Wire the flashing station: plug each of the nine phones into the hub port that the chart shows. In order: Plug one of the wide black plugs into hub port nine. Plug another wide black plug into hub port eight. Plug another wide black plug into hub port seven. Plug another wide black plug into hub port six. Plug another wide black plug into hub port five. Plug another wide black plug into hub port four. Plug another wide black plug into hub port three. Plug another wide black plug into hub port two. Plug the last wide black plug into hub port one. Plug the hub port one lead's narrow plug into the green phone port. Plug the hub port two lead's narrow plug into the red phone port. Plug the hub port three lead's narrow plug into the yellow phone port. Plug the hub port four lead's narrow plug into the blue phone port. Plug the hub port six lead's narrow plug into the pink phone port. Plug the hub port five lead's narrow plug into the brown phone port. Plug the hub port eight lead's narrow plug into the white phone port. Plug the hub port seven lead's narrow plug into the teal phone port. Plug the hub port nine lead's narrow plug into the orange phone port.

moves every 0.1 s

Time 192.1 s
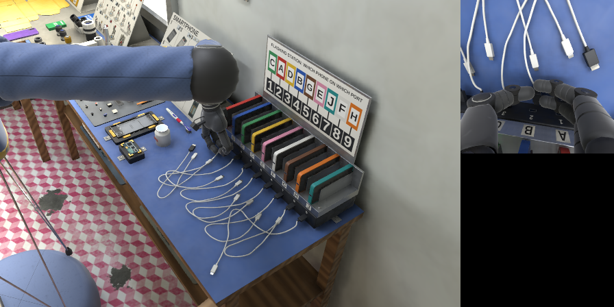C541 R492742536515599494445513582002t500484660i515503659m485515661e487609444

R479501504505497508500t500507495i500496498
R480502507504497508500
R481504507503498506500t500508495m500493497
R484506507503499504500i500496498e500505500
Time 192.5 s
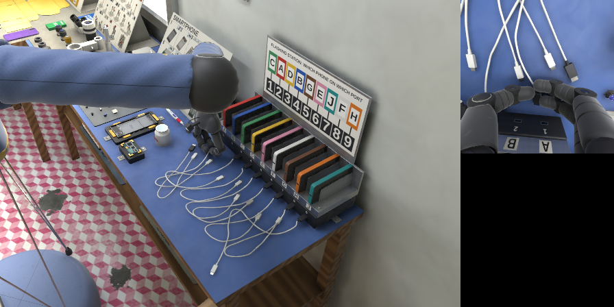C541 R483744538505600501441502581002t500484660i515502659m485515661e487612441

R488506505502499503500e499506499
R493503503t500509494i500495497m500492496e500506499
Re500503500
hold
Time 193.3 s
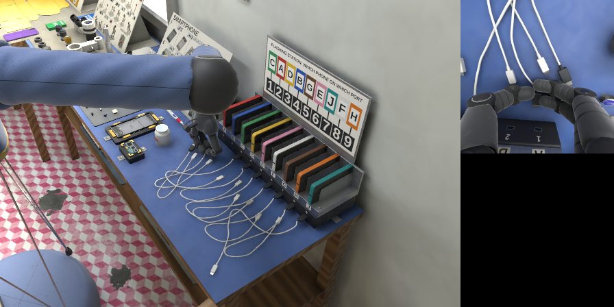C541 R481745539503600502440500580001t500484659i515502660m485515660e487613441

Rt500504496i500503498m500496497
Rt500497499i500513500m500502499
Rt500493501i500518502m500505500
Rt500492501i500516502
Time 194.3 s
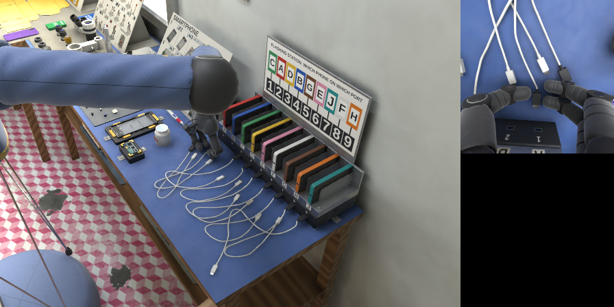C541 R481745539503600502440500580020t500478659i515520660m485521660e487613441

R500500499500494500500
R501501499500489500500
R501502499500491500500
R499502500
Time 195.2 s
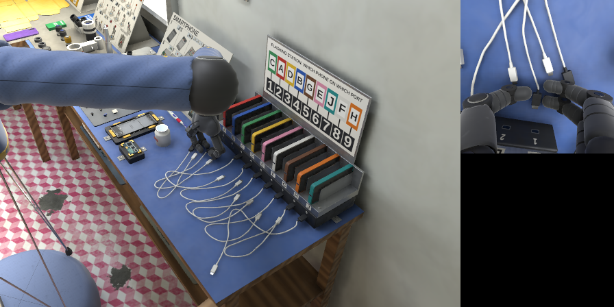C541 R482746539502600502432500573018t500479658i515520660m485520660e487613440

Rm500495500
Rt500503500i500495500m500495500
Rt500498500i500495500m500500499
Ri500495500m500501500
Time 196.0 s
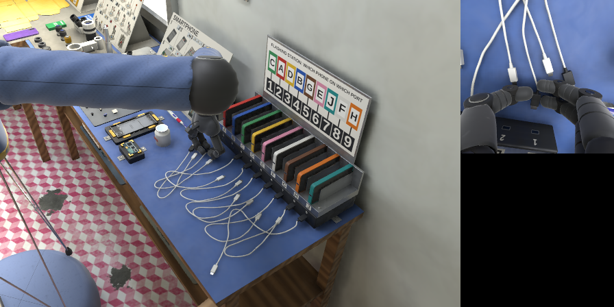C541 R482747539502600502432500573008t500481658i515509659m485517660e487613441

Rt500507497i500497498m500494497
R499499500t500509496i500495497m500492496
hold
hold
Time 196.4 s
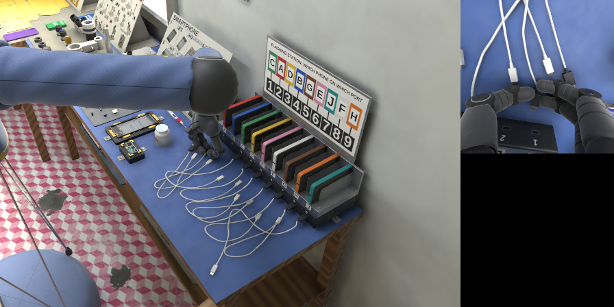C541 R482747539502600502432500573005t500484658i515508659m485515660e487613440

Rt500508496i500495498m500492497
hold
hold
R501488499t500508496
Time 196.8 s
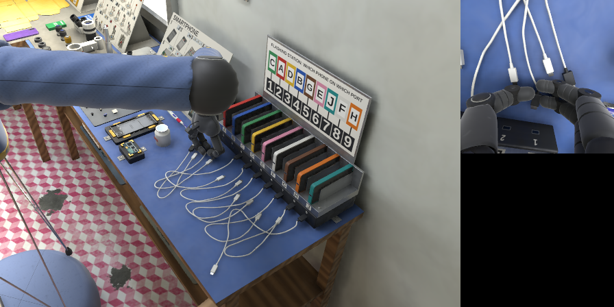C541 R482747539502600502432500573004t500484658i515507659m485515660e487613440

R504477496
R513476489500499498500
R521485483499497497500e500490485
R520497484e500495489
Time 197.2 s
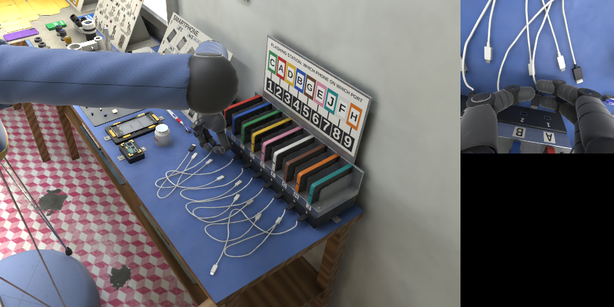C541 R489739534505600502430502571004t500484658i515507659m485516660e486609435

R514505490499499499500
R505507495
R501501498
hold
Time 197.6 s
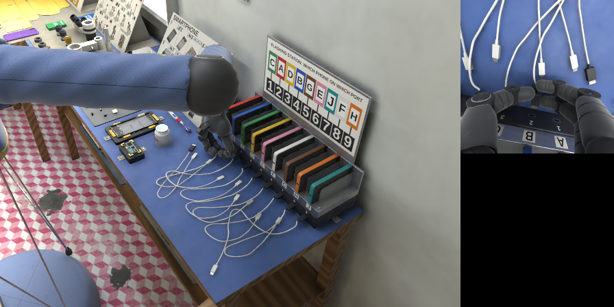C541 R491741532505600501430503571004t500485658i515507659m485516660e486609434

R499498500
hold
R503498503501499500500
R507498506
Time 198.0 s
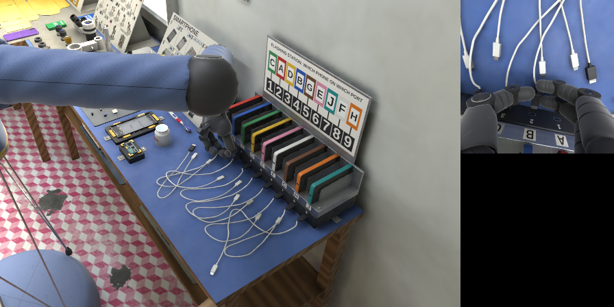C541 R493741533505600502429502571004t500485658i515507659m485516660e486609433

R508498506501499500500
R505498505
R503498503
R501498502
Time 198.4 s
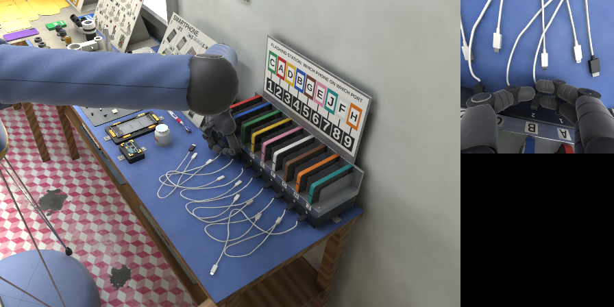C541 R495741534505600502429502570004t500485658i515507659m485516660e486609435

hold
hold
R500500501
R501501501
R501501501
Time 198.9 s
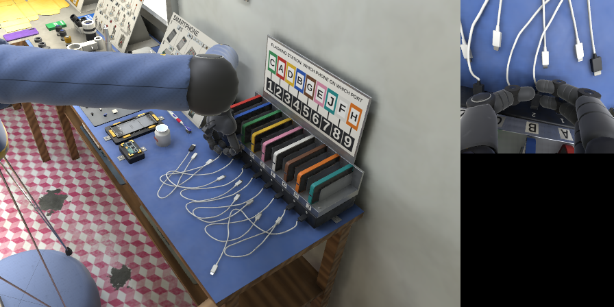C541 R496742535505600502429502570004t500485658i515507659m485516660e486609435

R501500502
hold
hold
hold
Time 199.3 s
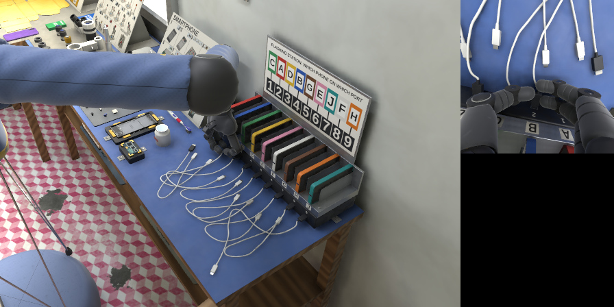C541 R496742535505600502429502570004t500485658i515507659m485516660e486610435

R500498501500502500500t500510495i500494497m500490496
R500498502500503500500t500513492i500491495m500487494
R501498502500504500500t500514492
R501498503500505500500i500491495m500485493
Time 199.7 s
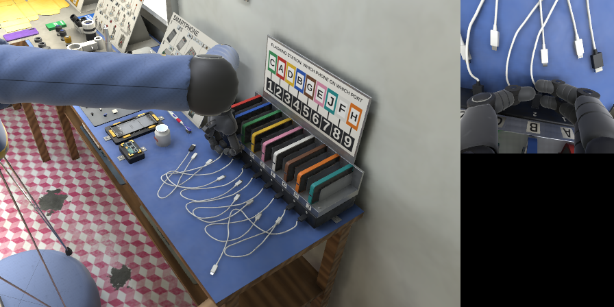C541 R496742535505600502432502573003t500485659i515505659m485516661e486610436

R501497503500505500500t500514491i500491495
R502497503500505499500t500514491
hold
hold
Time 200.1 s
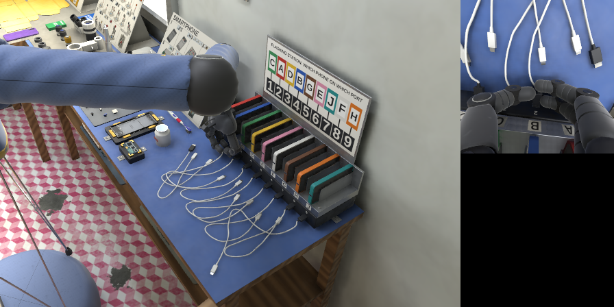C541 R497742536506600502436502577002t500485659i515505659m485516661e486610436

hold
Rt500515491i500491495m500484492
R502498503i500491494
R503498503m500483492
R504498504500501500500t500516490
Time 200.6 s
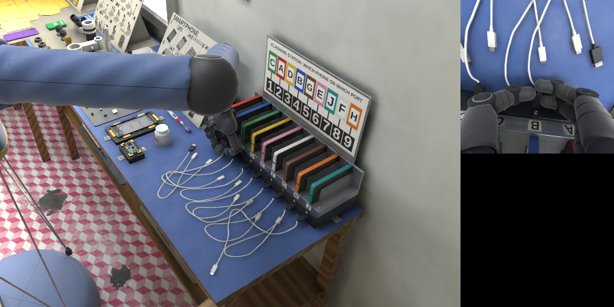C541 R497742536506600502436502577002t500486659i515504659m485516661e486610436

R504498504
R504498504
R505498505500500500500
hold
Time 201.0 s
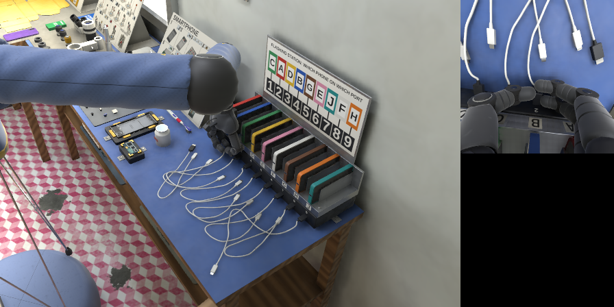C541 R498742536505600502436502577002t500486659i515504659m485516661e487611437

hold
hold
R501498502t500514491i500492495m500484492
R500498501t500506495i500501498m500491495
R499498501t500497500i500511501m500500498
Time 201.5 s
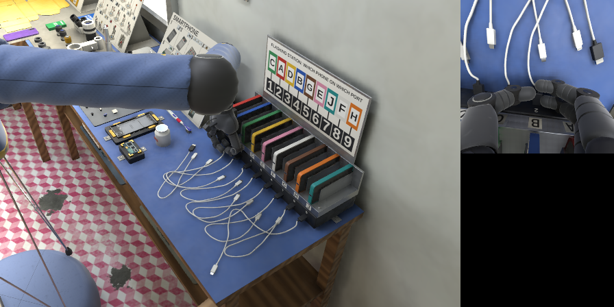C541 R498742536505600502436502577003t500485659i515506659m485516661e487611437

Rt500494501i500514501m500503499
R500497501499500500500t500493501i500513501m500503499
Rt500494500i500507501m500503500
Rt500498499i500502500m500501500
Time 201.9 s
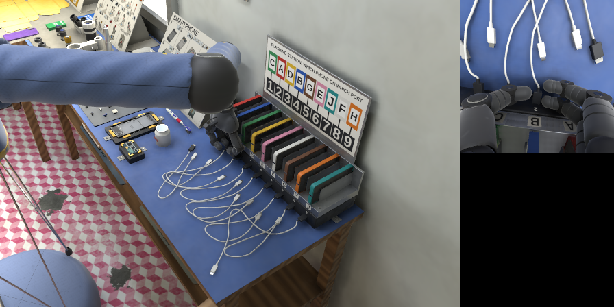C541 R498741537505600501436503577018t500478659i515519660m485519660e487610438

hold
R497497500t500499500i500501500m500501500
R492489499500498500500t500499500e500494498
R485482499500495500500
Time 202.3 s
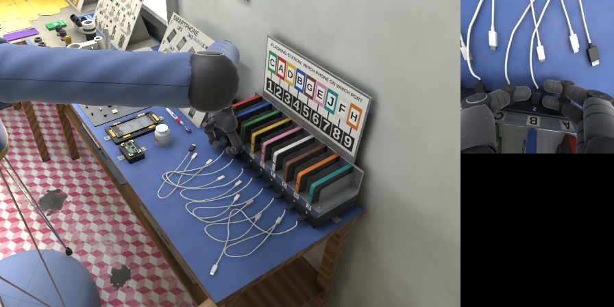C541 R496739536505600501435502576020t500478658i515520660m485520660e487609437

R475485502501489500500
R467494505501484500500
R465498507500482501500
R464499508500482501500e501498506
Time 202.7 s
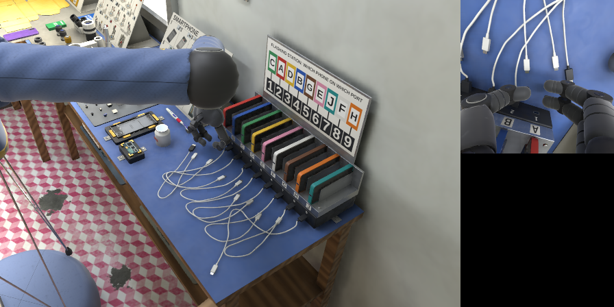C541 R483736538504600503419502559020t500478658i515520660m485520660e487607437

R464499508501482501500e500498508
R465498507501482501500
R468498506500483501500
R473498505500486501500
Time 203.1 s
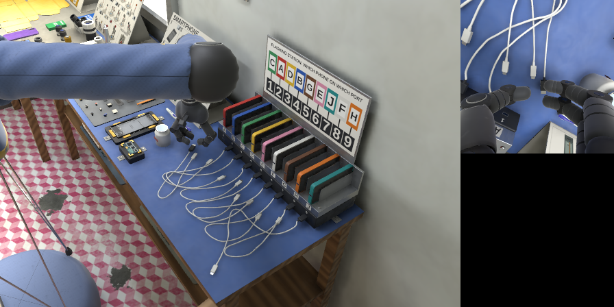C541 R469736541503600505407501537020t500478658i515520660m485520660e487606441

R484499503500492501500
R494499501
R498499500
R499499500500500500500
R499500500500499500500
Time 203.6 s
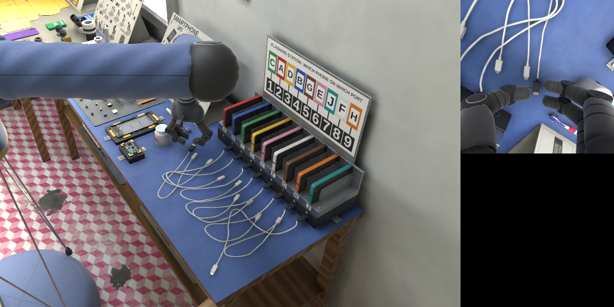C541 R467737541502600505406500533020t500478658i515520660m485520660e487606442

R500508501499494500500
R501517501499490500500
R501518501499492500500
R500514500
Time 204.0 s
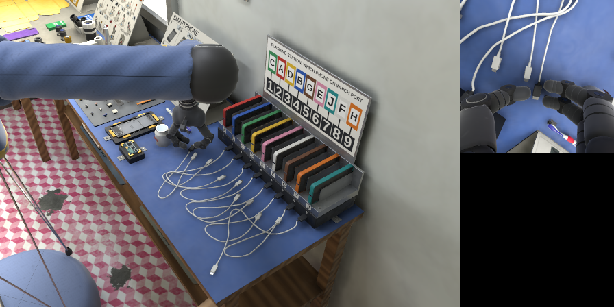C541 R468742542501600504403500523020t500478658i515520660m485520660e487609444

R499510500
R498507500
R497503499
R497501497500500500500
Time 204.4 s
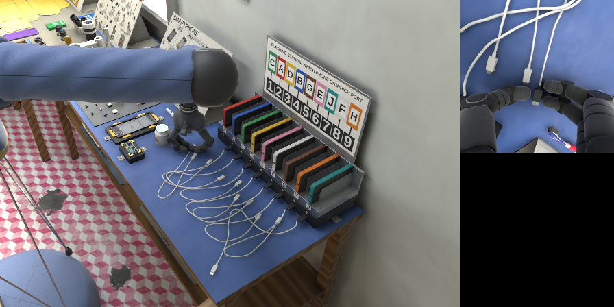C541 R468746542501600504403500523020t500478658i515520660m485520660e487611444

R497499496e500499497
R498499496
R498500498
R499501499
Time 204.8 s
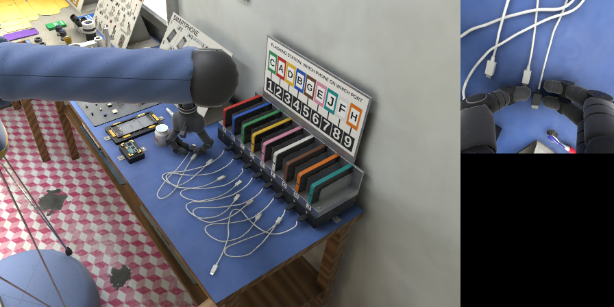C541 R467746540501600504403500523020t500478658i515520660m485520660e487611444

hold
Rt500500501
hold
Ri500501501
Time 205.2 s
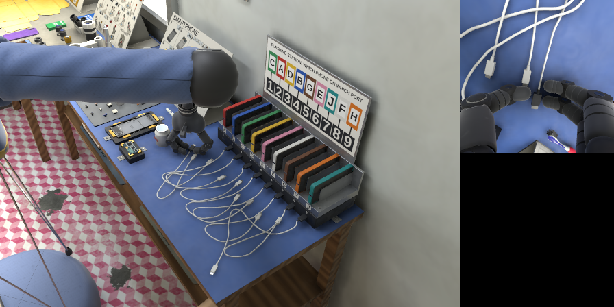C541 R467747540501600503403500523020t500478658i515520659m485520660e487611444

hold
Rt500503500i500498501m500497500
Rt500505500i500496501m500495500
Rm500495500
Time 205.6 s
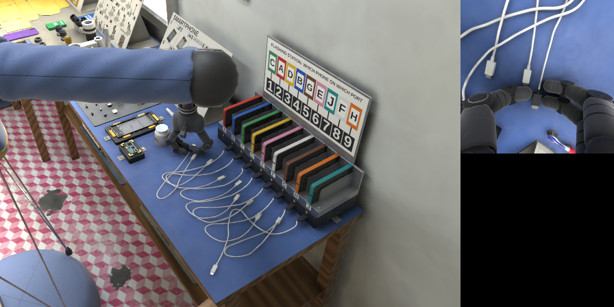C541 R467747540501600503403500523015t500480658i515519660m485518660e487611444

Rt500504500i500495500m500495500
Rt500503500i500495500m500495500
Rt500498500m500500499
Ri500496500m500501499
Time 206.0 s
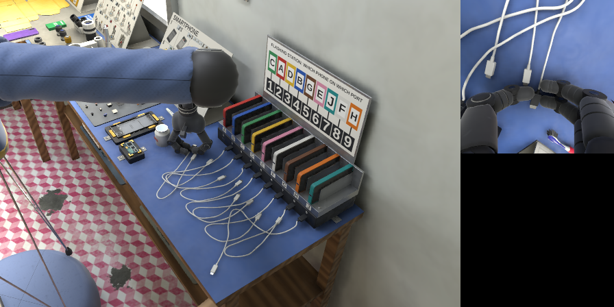C541 R467746540501600504403500523008t500483659i515513660m485515661e487611443

Ri500495500
hold
Ri500496501
Ri500496501
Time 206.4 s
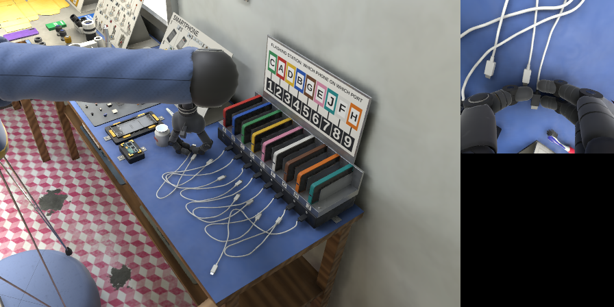C541 R467747540501600503403500523009t500481658i515509659m485516660e487611444

Ri500496500
Ri500495500
Rt500502500i500499500
Rt500505498i500498499m500497499
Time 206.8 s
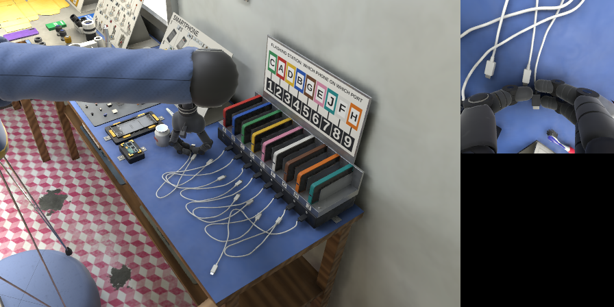C541 R467747540501600503403500523007t500481658i515505660m485516660e487611444

Rt500509497i500496498m500494498
Rt500509496i500495497m500493497
Rm500493497
Rt500508496i500494497m500492497
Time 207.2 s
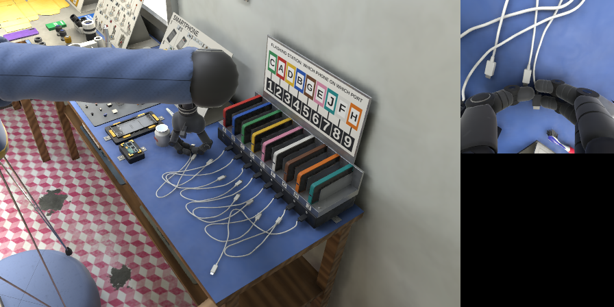C541 R467747540501600504403500523004t500484658i515505659m485516660e487611443

hold
hold
R504485501
R510473502500501500500
R512474503500507500500t500509496
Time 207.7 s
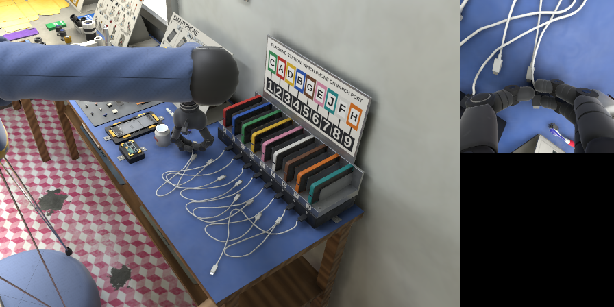C541 R469741540501600504403500523003t500484658i515504659m485515660e487608442

R510487502500514499500t500508496
R510495503499518499500t500506498i500497499m500495498e500500503
R511498503499519499500t500505498e500501505
R511498503500519499500t500506497m500494498e501502502
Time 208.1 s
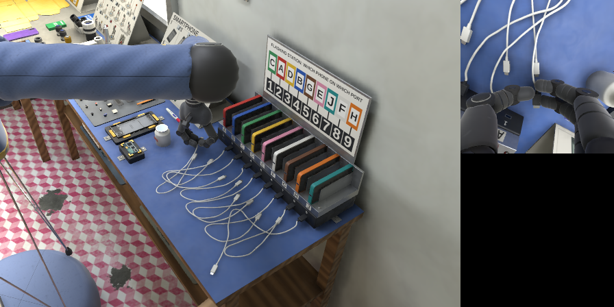C541 R474738541502600503411501545004t500484659i515505660m485516660e487607443

R511498502500519498500t500505497m500495498
R510499501500519498500t500504498i500497499
R510501502499518498500
R514504503500512499500
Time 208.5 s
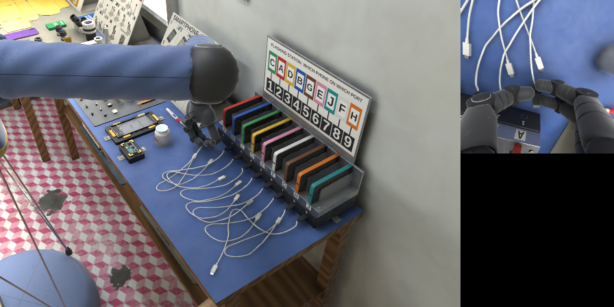C541 R479739542505600502426503568004t500484659i515505661m485515660e487608443

R514508504i500497498
R509506502500501500500t500505497
Ri500496497m500495498
R499499500500500499500
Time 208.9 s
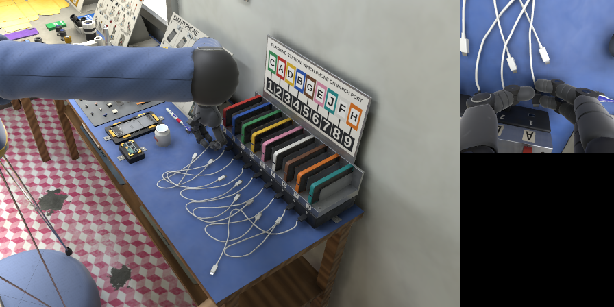C541 R484741543505600501430502571004t500484659i515505661m485515660e487610444

Rt500507496i500495497m500494497
hold
R499498500500501500500
R501497502502505500500t500508496i500495497m500493497
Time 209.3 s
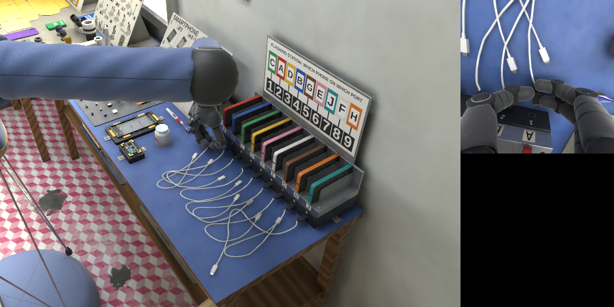C541 R484741543506600502430503571003t500484659i515505660m485515661e487610444

R503496504505508500500i500494497
R504496503506510500500t500509495i500494496m500492496
R504495503506510500500i500493496m500491496
R504496505504507500500
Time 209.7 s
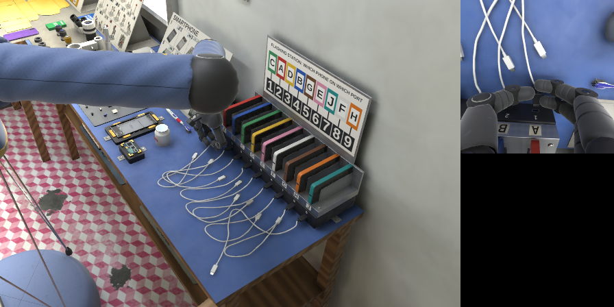C541 R485740545506600508440497580003t500484659i515504660m485515661e487612439

R505498505t500510494i500493496
hold
R501498502
hold
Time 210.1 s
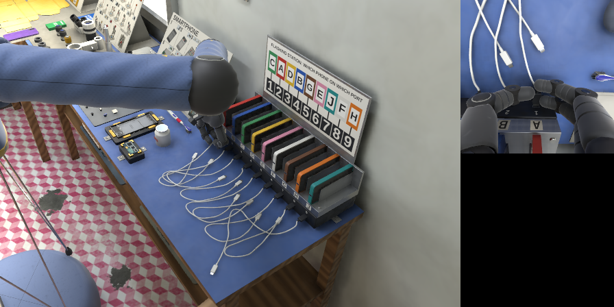C541 R487740546506599509442496581003t500484659i515504660m485515661e487612439

hold
hold
R500500500
R501501501
R502501502
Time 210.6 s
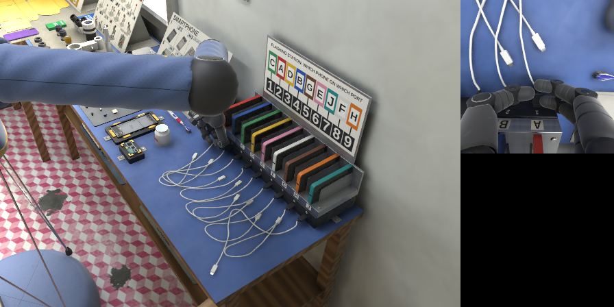C541 R488740546506599509442496581003t500484659i515504660m485515661e487613439

R501500502
hold
hold
R499499500
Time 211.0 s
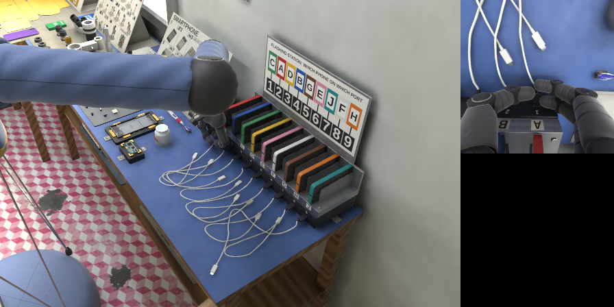C541 R488741546506599509442496581002t500484659i515504660m485515661e487613439

R497499499
R496497499
R495496498
R496496499
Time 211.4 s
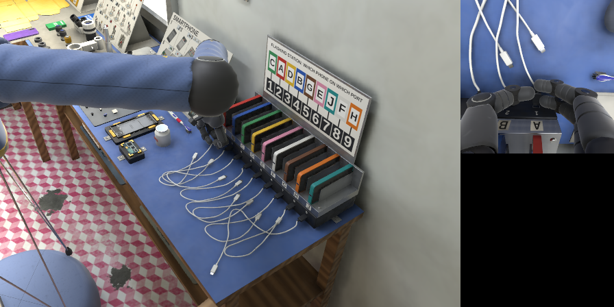C541 R487740546506599509442496581002t500484659i515503660m485515661e487613439

hold
hold
hold
R499499500504501496500
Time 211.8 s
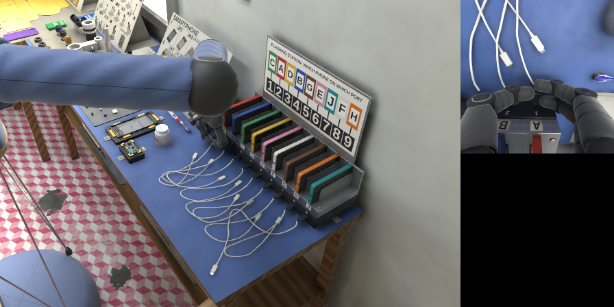C541 R487740546506599509442496581002t500484659i515503660m485515661e486613439

R498499500506501493500
R498498499505501494500
Re500500494
R500499501
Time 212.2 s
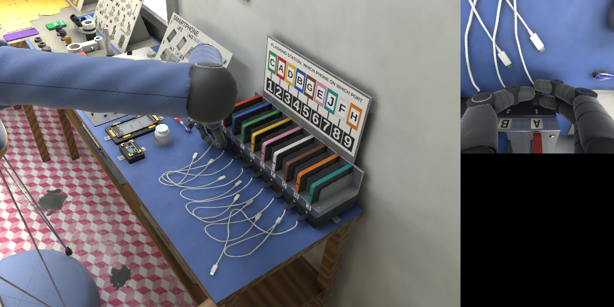C541 R487740546513598516443495582002t500484659i515503660m485515661e486613434

hold
R500498501
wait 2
R499499500
R500500501
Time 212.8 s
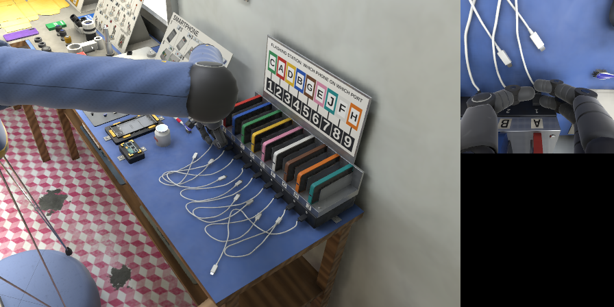C541 R487740546513598515443495582002t500484659i515503660m485515661e486613434

R501500502
R501500502
hold
hold
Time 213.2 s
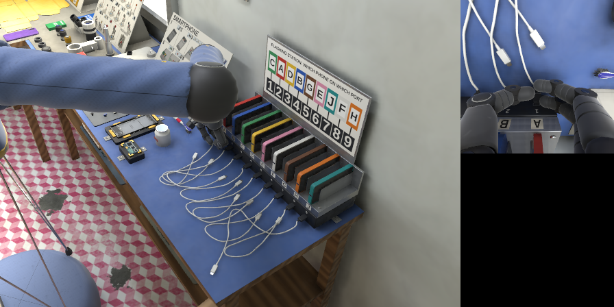C541 R488741547513598515443495582002t500484659i515503660m485515661e486613435

R492499498498501502500
R485501496495503504500
R480503497493504506500
R480505500492504506500
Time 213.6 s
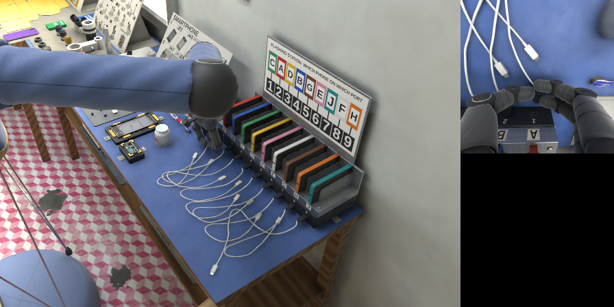C541 R482742545507599508447497585002t500484659i515503660m485515661e486614439

R484508501493504505500
R489510502495503504500
R494506500
hold
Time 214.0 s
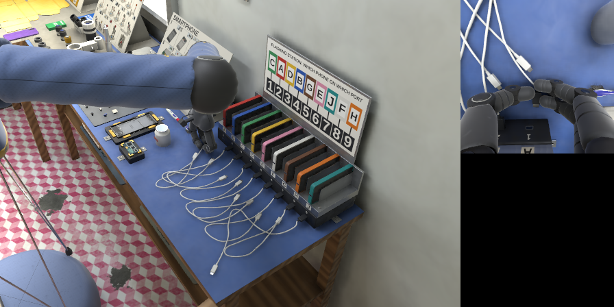C541 R478745545503600502450499586002t500485659i515503660m485515661e486616445

R498499500
hold
Rt500510494i500493495m500490495
Rt500507496i500499497m500494497
Rt500499499i500509499m500500499
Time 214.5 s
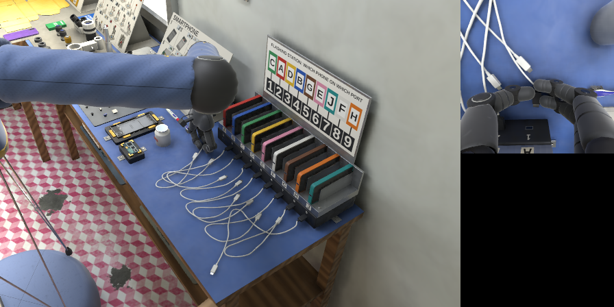C541 R478745545503600502450499586002t500484659i515503660m485515661e486616445

Rt500494500i500516499m500505499
Rt500492501i500516501m500506499
Rt500494500
hold
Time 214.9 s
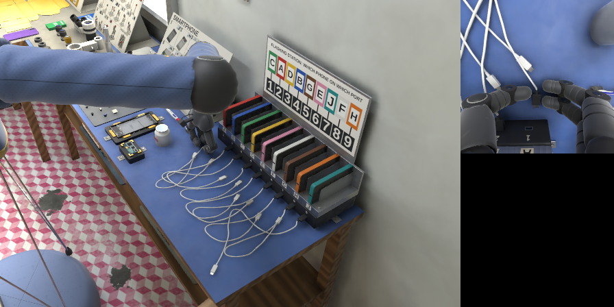C541 R478745545503600502450499586019t500478659i515519660m485520660e486616445

Rt500500499m500500501
hold
hold
R500499500500496500500e500497502
R500500499500491500500
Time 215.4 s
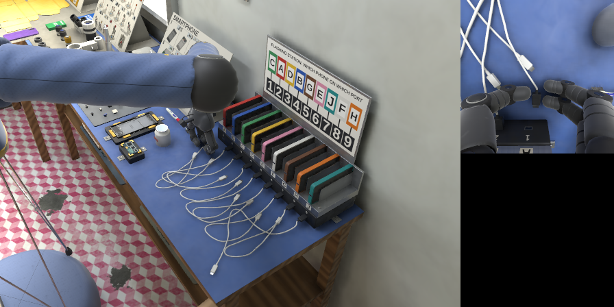C541 R479745545503600502446499584020t500478658i515520660m485520661e487615446

R500500499500489500500
R500500498500490500500
R500500499500494499500
R499501500
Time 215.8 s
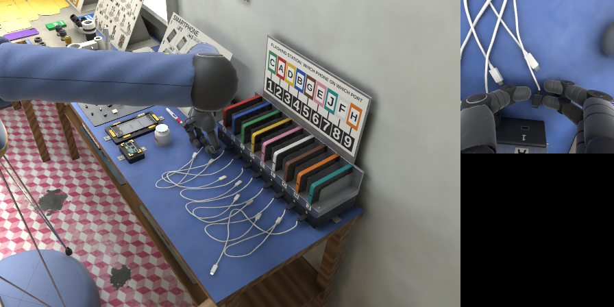C541 R479746545503600502437500577020t500478658i515520660m485520661e487614445

hold
R499499500
Rm500500499
hold
R499499500499500501500
